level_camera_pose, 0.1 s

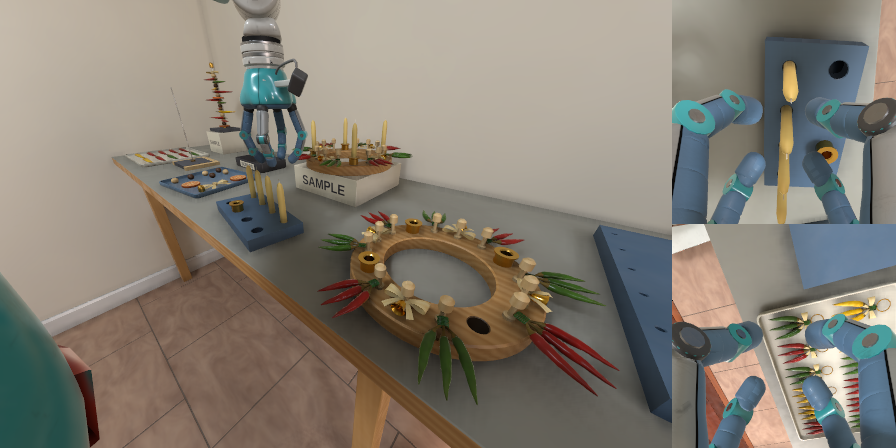R 426 -11 -71, -1 100 -1, 98 1 -18, 40, tips 0 -27 123, 26 0 123, 0 27 123, -27 0 123. L -105 84 404, 0 100 1, -7 1 -100, 40, tips 0 27 123, 27 0 123, 0 -27 123, -27 0 123. Base. Head 38 29. Camera 234, 0 48 88, 100 0 0
R607497232499600499598501482040t500500500i500500500m500500500r500500500 L474521351500600501493501400040t500500500i500500500m500500500r500500500 B500500500 E500500

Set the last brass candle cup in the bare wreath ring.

R606497232499600500598501482040 L460523357500600501504501400040
